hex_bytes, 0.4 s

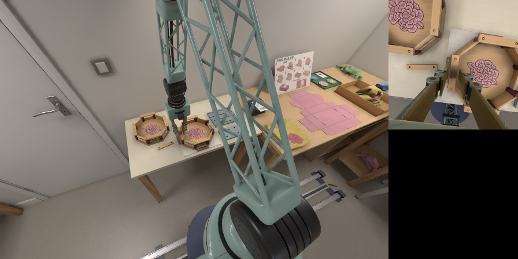R -89 718 565, 0 100 0, 93 0 37, 32. Camera 807, 0 78 63, 100 0 0

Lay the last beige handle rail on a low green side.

8017D77818038036FECE6
